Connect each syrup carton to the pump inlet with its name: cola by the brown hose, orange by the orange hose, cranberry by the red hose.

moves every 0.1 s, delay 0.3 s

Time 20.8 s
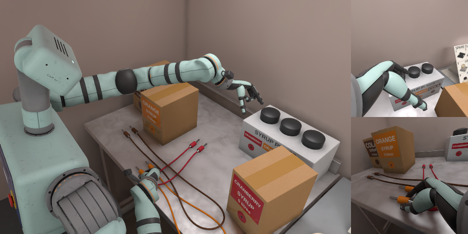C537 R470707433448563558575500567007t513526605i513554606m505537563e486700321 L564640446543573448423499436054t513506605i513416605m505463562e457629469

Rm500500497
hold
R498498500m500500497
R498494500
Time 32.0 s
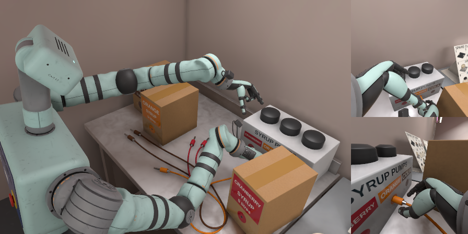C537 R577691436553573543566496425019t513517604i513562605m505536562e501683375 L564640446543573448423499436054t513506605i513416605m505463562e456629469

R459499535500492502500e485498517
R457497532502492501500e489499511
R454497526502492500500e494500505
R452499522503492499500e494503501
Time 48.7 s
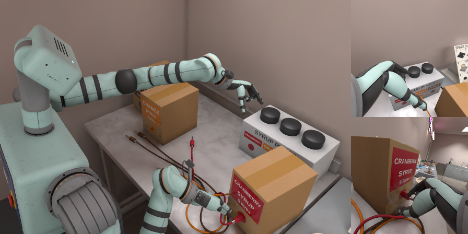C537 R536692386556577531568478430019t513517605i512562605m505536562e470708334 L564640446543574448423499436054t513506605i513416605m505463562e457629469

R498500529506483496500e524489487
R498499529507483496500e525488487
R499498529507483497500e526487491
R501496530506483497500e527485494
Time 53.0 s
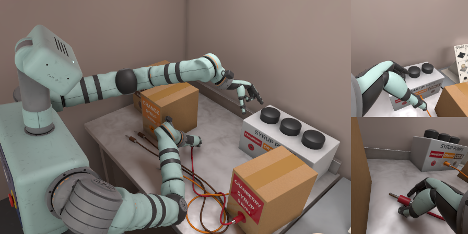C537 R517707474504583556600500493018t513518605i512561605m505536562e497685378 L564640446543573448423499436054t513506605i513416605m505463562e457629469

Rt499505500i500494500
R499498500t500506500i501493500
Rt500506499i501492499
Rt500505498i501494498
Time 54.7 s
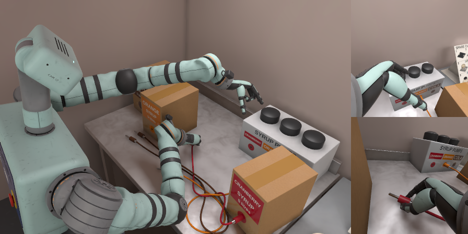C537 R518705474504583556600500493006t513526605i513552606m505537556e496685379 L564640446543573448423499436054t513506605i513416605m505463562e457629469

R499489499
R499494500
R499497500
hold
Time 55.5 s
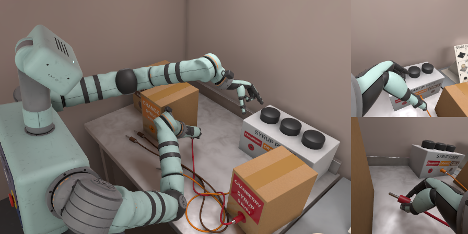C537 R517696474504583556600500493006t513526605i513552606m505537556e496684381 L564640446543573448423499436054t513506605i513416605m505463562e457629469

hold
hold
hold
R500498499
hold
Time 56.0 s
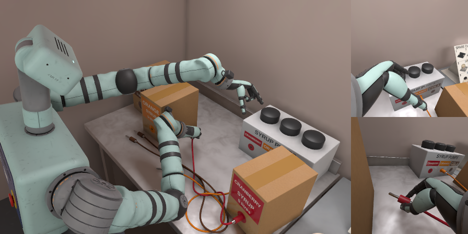C537 R517696474504583556600500493006t513526605i513552606m505537556e497683381 L564640446543573448423499436054t513506605i513416605m505463562e457629469

hold
R499499499
hold
R505497497501501498500
R515494493502503495500
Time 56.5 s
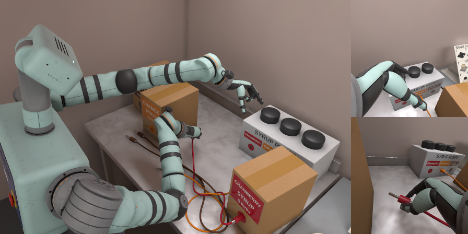C537 R518696474504583556600500493006t513526605i513552606m505537556e497683380 L564640446543573448423499436054t513506605i513416605m505463562e457629469

R522489491502508494500
R525483490502513496500
R524479486501517499500t501507498
R523478480501519502500t501508498i501492498e496497508
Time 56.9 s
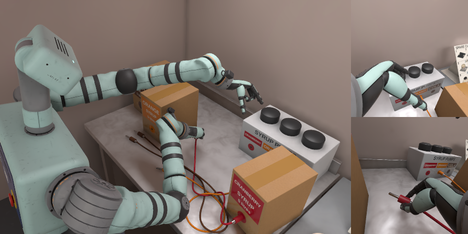C537 R522695472510582557599496489006t513526605i513552606m505537556e498683379 L564640446543573448423499436054t513506605i513416605m505463562e457629469

R525486475501519504500t501510497i501491497m500501498e498498504
R529499473501518505500i501489497e500500499
R532509474501518506500t502512496i502488496e502501498
R532513476501518506500t501513496i502487496m500500499e503499500
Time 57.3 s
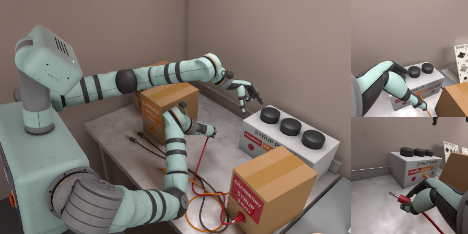C537 R534686465523580555594497465005t513526605i513552606m505537555e497682381 L564640446543573448423499436054t513506605i513416605m505463562e457629469

R530513480501518507500e503496502
R527512483502517507500m500500499e504492505
R523511486502515506500
R518508490502513505500
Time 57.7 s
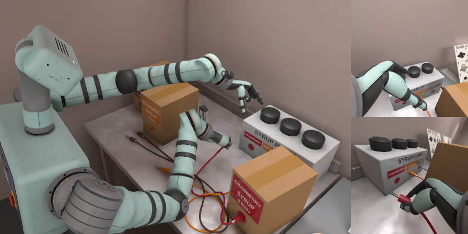C537 R549691454529582549581506441005t514527605i513552606m505538553e497683380 L564640446543574448423499436054t513506605i513416605m505463562e457629469

R513505494502510504500
R509502497501507503500
R506500498500504502500t501510497i502489496
R502498500t500507498i501493498
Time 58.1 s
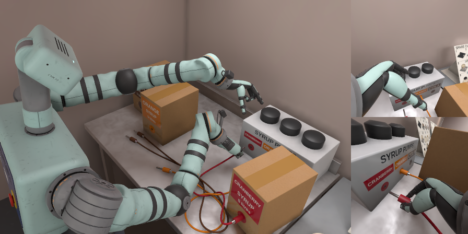C537 R559696449531584545565515426005t514527605i513552606m506538553e499680382 L564640446543574448423499436054t513506605i513416605m505463562e457629469

R500498500500501500500t500505498i501494498m500500501
Rm500500502
hold
hold
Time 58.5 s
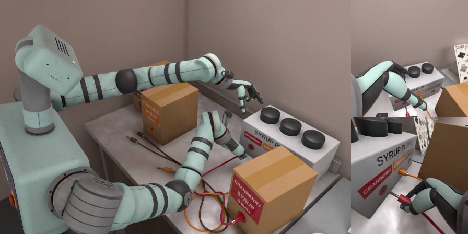C537 R561697449531584544561518422006t514527605i513552606m506538553e499678384 L564640446543574448423499436054t513506605i513416605m505463562e457629469

hold
R502498503500498500500
R506498506500496500500
R506498505
R503499503
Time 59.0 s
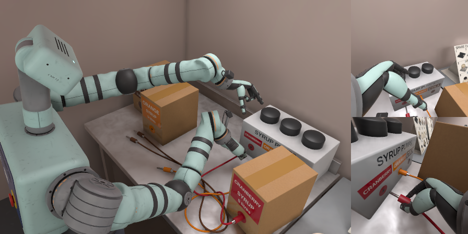C537 R561697449532584544560518422006t514526604i513552605m506538554e499677385 L564640446543574448423499436054t513506605i513416605m505463562e457629469

R502498502m500499501
R502497502
R503498502
R503498503
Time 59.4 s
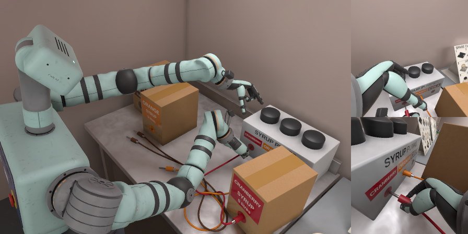C537 R564697451530584544563518424006t514526604i513552605m506538555e501675385 L564640446543574448423499436054t513506605i513416605m505463562e457629469

R502498503
R501498502
R500498500
hold
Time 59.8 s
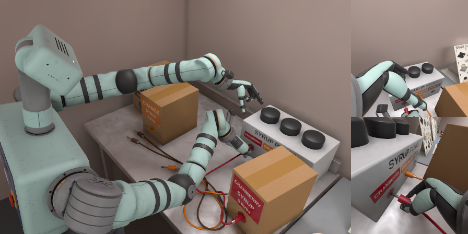C537 R566697452530584544563518424006t514526604i513552605m506537555e502672386 L564640446543574448423499436054t513506605i513416605m505463562e457629469

hold
hold
R500498500t500508498i501492498
R501498501t500513497i502487496
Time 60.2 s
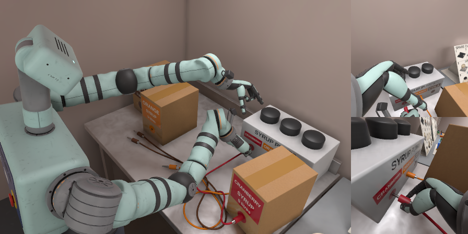C537 R566697453530584545563518424006t514526604i513552605m506537555e503671387 L564640446543574448423499436054t513506605i513416605m505463562e457629469

R502498503t501517495i503483494m500501499
R504498504t503520493i504480492
R505498505t504523491i505476490m500501498
R505498505t503525489i503473487
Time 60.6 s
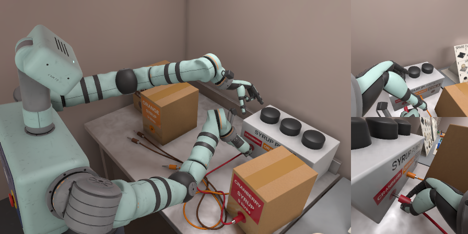C537 R567697453530584545563518424005t513527604i513552606m506537555e503671387 L564640446543574448423499436054t513506605i513416605m505463562e457629469

R506497506t505529486i501470483
R507499506t508531484i507468482m500500499
R507499507t510533483i507467481
R508499507
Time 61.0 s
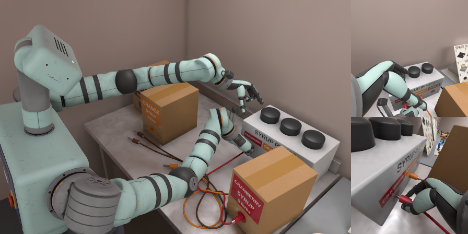C537 R569697455530584544563518424004t510528604i513552606m506538554e504667389 L564639446543574448423499436054t513506605i513416605m505463562e457629469

R507499507
R506498505t508533483
R505498504
hold
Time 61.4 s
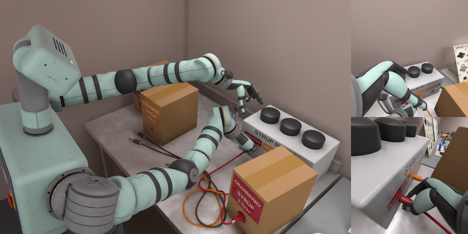C537 R571697457530585544563517424003t509528604i513551605m506538553e505662392 L564639446543573448423499436054t513506605i513416605m505463562e457629469

R500499500
R495498497
R493497495
R493496495
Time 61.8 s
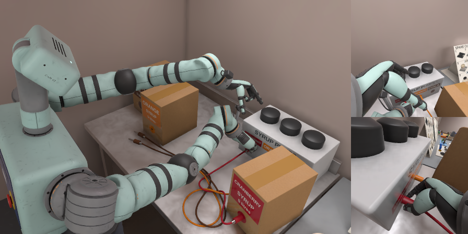C537 R573697458530585544562518424003t506529603i513551605m506538553e505659394 L563639446543573448423499436054t513506605i513416605m505463562e457629469

R493495495t506531483
R494495495
R495495496500500500500
hold
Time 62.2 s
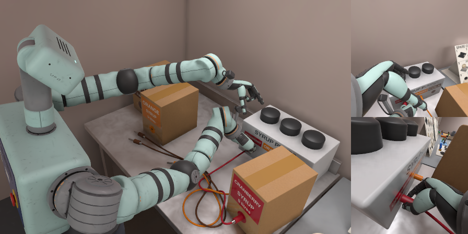C537 R571698457530584544563518424002t511529604i513550605m506538553e504664391 L565640446543574448423499436054t513506605i513416605m505463562e457629469

Rt502529484i507468481
hold
Rt500523489i505475487 Lt500498500i500501500
Rt500508497i502491497 Lt500492500i500507500
Rt500499500i500501500 Lt500489500i500510500
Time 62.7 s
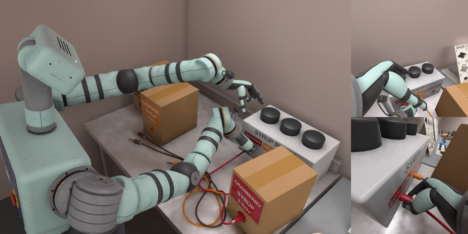C537 R571698457529585544563518424000t512531603i513550605m506538553e504665391 L564640446543573447423499436054t513506605i513416605m505463562e456629469

Rt500499500i499501500 Lt500490500i500510500
Rt500499500i499501500 Lt500490500i500510500
Rt500500499i500501499 Lt500490500i500510500
Rt500496499i500504499m500500501 Lt500490500i500510500
Rt501490500i501509499m500500502 Lt500492500i500504500
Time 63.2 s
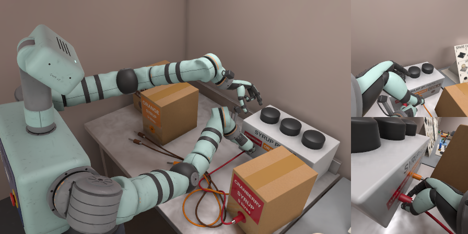C537 R570697456530584544563518424005t512527604i513553606m506538553e504665390 L564640446543574448423499436039t513496605i513426606m505463562e456629469

Rt501489500i500509500m500499506 Lt500499500i500505500
Rt501493501i500505501m500500505 Lt500498500
Rt500498501m500500505 Lt500498499i500505499
Ri500499500m500500505 Lt501490498i501511498m500500498
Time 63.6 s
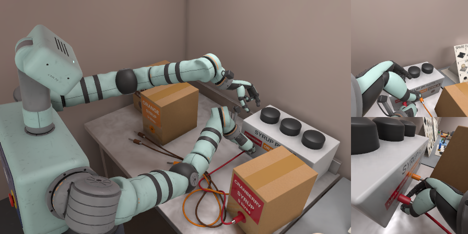C537 R570697456530584544563518424011t512523603i513557605m506538553e504665390 L564640446543573448423499436023t513485605i513436606m505463562e457629469

R498496498 Lt500498500i500500499m500500501
R495488494e503502495 Li500497500m500500501
R491479489500499500500 Li499495501
R489473485500494497500
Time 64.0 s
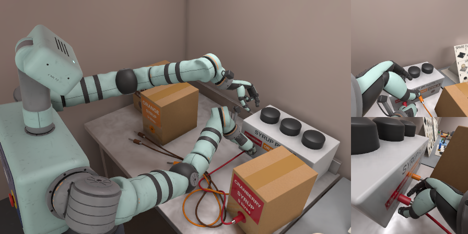C537 R570697456530584544563518424020t513516605i513562606m506537560e504665390 L564640446543573448423499436017t513482604i513442605m505463562e457629469

R488471484500489494500
R488474484500486492500
R489478484500484491500
R490480484500484492500e509513470
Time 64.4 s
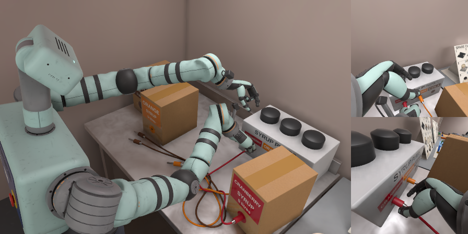C537 R568690452530584546566517427020t513517605i513561605m506537562e505670386 L564640446543573448423499436018t513482605i513439605m505463563e457629469

R491481483500484493500 L496499500
R491481482501483493500 L488501502502500502500
R492481481501483493500 L478503504503501504500
R494480479501483493500 L464505505504502507500e484504528
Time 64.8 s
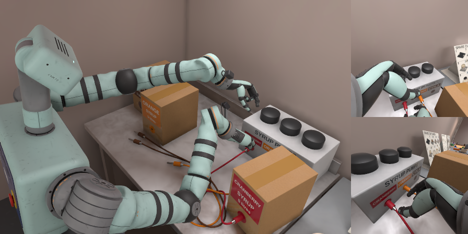C537 R563680445529580553582508444020t513517605i513561605m506537562e506679374 L564640446543573448423499436018t513482605i513439605m505463563e457629469

R495480478502483494500 L454508506506502509500
R496479477502483495500 L452508505507502512500
R498479475502482495500e512492459 L456507503508502515500
R501478472502482496500e512489456 L462508501510502517500
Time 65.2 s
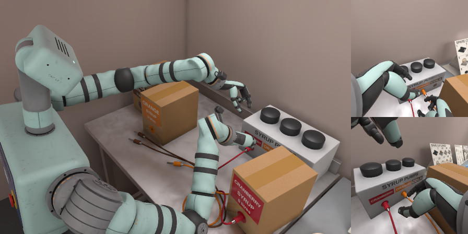C537 R560672437523576560594499466020t513517605i513561605m506537562e510682360 L555642447538578450423498437018t513482605i513439605m505463563e452631477

R504478469502482497500 L468508499510501517500
R507478466502482497500 L473508498509500517500
R509477464501482498500t500497500i500503500 L476508498509498517500
R513477462500482499500t500492500i500508500 L478509497510497517500
